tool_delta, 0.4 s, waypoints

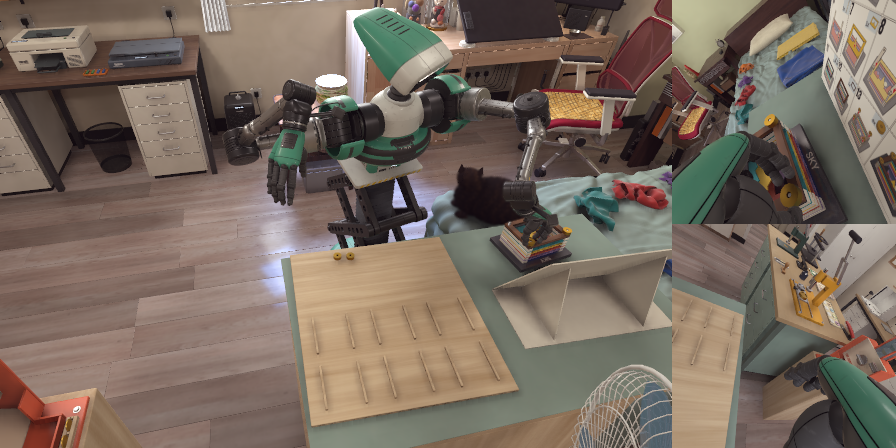R -100 615 841, 0 100 0, -27 0 -96, 96, tips 15 -12 123, 21 106 124, 4 106 125, -13 107 122, -28 104 102. L 560 822 867, 1 100 -1, -91 0 -42, 29, tips 14 -25 125, 24 -69 126, 6 -69 125, -10 -40 66, -21 -39 60. Base. Camera 925, 0 66 75, 100 0 0

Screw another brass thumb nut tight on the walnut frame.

R499500501t500500500m500500500 L500501503501500409499t500500500i500501500m500500500l499500500 B500500500
